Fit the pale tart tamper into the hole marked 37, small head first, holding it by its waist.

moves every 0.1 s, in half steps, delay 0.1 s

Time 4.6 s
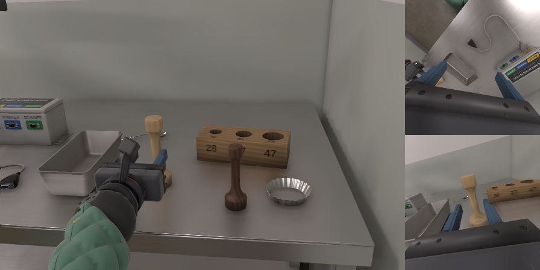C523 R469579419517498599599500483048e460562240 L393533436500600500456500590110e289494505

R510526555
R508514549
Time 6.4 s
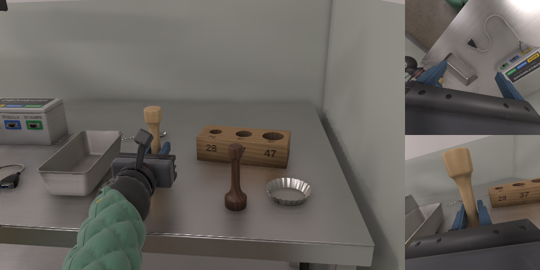C523 R472577434518498598598500482023e464557254 L393533436500600500456500590110e289494505

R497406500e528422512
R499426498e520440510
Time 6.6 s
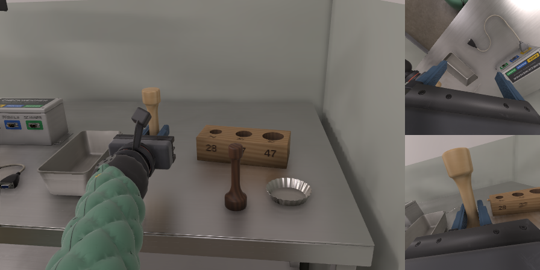C523 R472567434518498598598500482023e467547254 L393533436500600500456500590110e289494505

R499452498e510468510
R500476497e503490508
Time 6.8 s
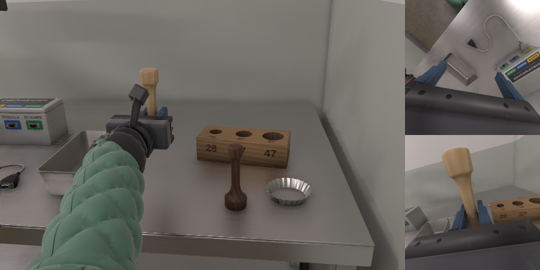C523 R471560434518498598598500482023e469542255 L393533436500600500456500590110e289494505

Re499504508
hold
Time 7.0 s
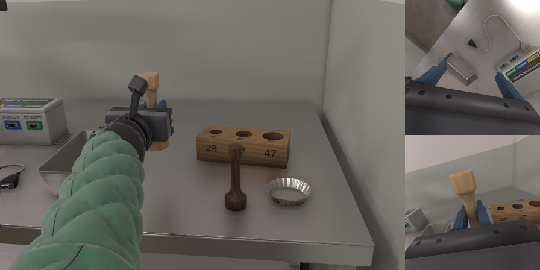C523 R472559434517498598598500483019e469541255 L393533436500600500456500590110e289494505

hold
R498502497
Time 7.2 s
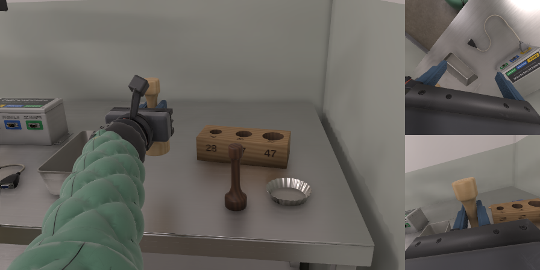C523 R472559434517498598598500483019e469541255 L393533436500600500456500590110e289494505

R498510497e494524509
R498526497e489540508
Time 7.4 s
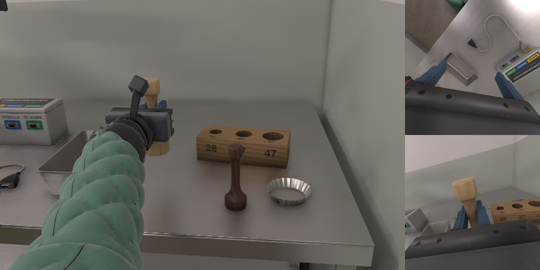C523 R472560434517498598598500483019e469542254 L393533436500600500456500590110e289494505

R499540498e484554509
R500552497e479566508
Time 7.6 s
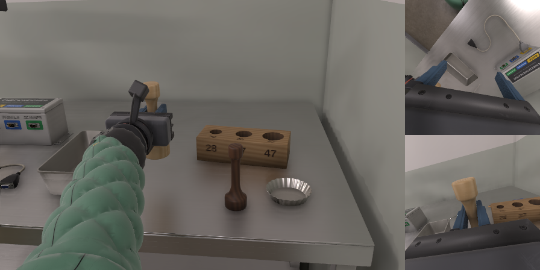C523 R471562434517498598598500483019e468544254 L393533436500600500456500590110e289494505

R500556497e477566509
R498552497e476564508
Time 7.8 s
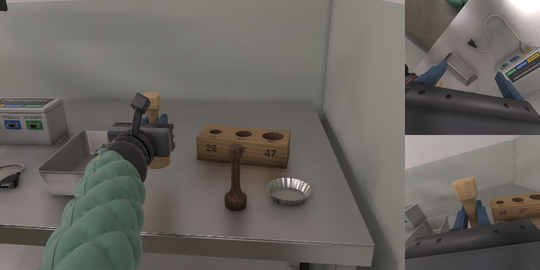C523 R472568434517498598598500483019e466550255 L393533436500600500456500590110e289494505

R498546497e477560509
R497532500e480548507
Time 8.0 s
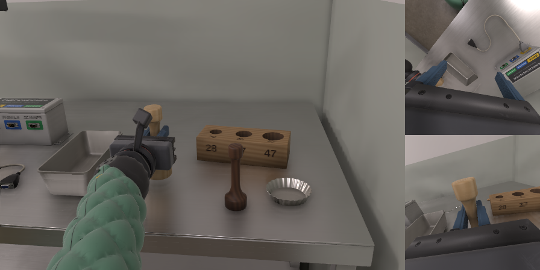C523 R472574434517498598598500483019e464555255 L393533436500600500456500590110e289494505

R499516498498500501521e487530509
Re490522507
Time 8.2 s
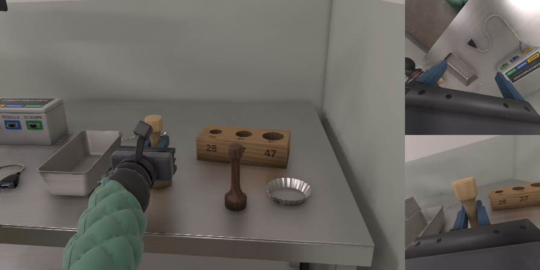C523 R472578434517498598598500483019e463559255 L393533436500600500456500590110e289494505

R498508497
hold
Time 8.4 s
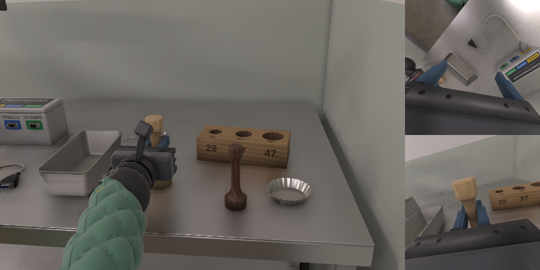C523 R472579434517499598598500483029e462561255 L393533436500600500456500590110e289494505

hold
hold
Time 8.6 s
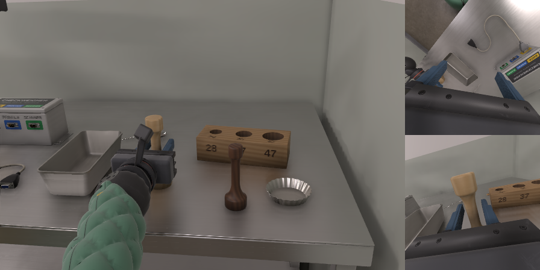C523 R472580434517499598598500483040e462561255 L393534436500600500456500590110e289494505

R498494497
R498500497502500499500
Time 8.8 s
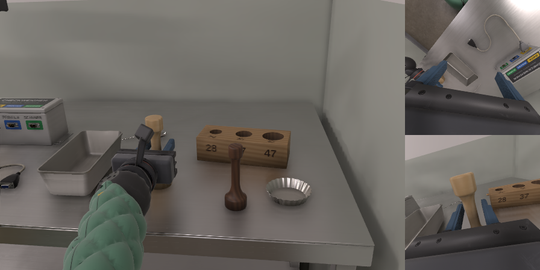C523 R472580434517499598598500483040e462561255 L393534436500600500456500590110e289494505

R498508497
R499518498503500500500e480542507
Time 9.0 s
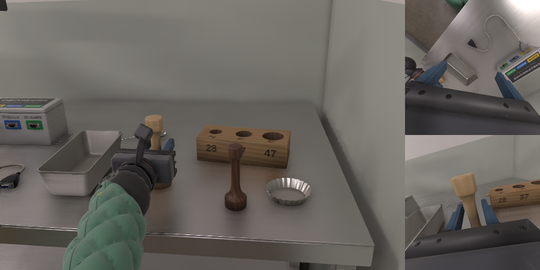C523 R471581434517498598598500483040e461563254 L393533436500600500456500590110e289494505

R499522498e474550509
R499520498502500499500e474550509
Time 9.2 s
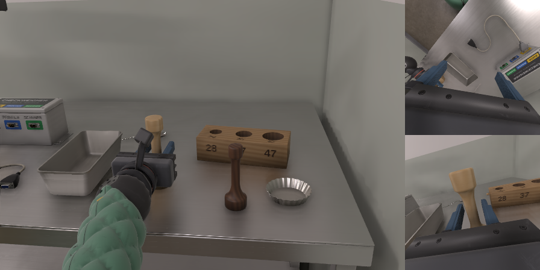C523 R472582434517498598599500483040e460565255 L393533436500600500456500590110e289494505

R499512498e479540508
Re486528508
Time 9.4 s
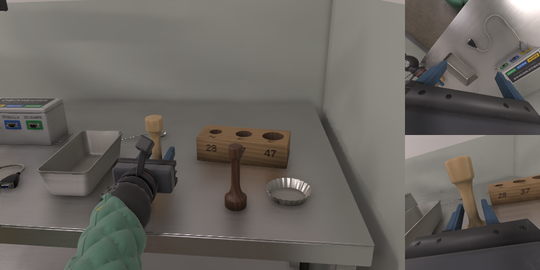C523 R472585434517497598599500483040e457570255 L393533436500600500456500590110e289494505

R498498497
hold
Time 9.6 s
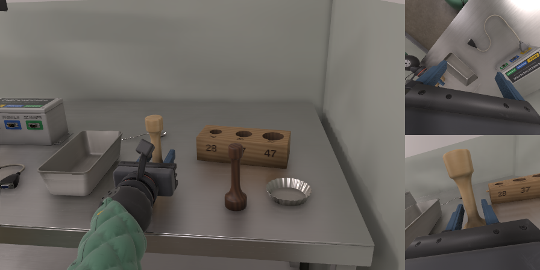C523 R472586434517497598599500483040e457571254 L393533436500600500456500590110e289494505

R499496498502500499460
hold
